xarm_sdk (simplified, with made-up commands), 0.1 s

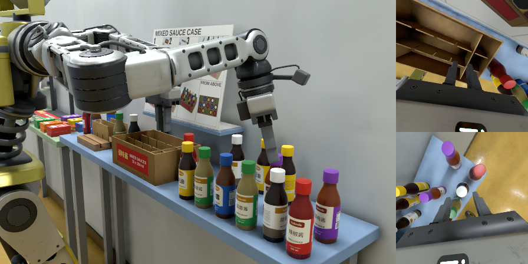R 336 -578 187, 18 -19 -97, -71 -70 0, 50. L 388 -108 148, 0 0 -100, 15 -99 0, 22. Base. Camera -213 -1031 390, 61 76 -23, 78 -62 0
right.set_servo_cartesian([335.9, -578.3, 186.9, 179.9, -15.0, -45.4])
right.set_gripper_position(384)
left.set_servo_cartesian([387.7, -108.0, 147.9, 179.9, -0.2, 8.6])
left.set_gripper_position(166)
base.move(0.0, 0.0, 0.0)

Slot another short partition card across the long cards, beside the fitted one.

right.set_servo_cartesian([335.7, -577.9, 187.0, 179.8, -15.1, -45.4])
left.set_servo_cartesian([386.1, -62.0, 174.9, 180.3, 0.1, 17.6])
left.set_gripper_position(199)
base.move(-0.1, 0.1, 0.0)
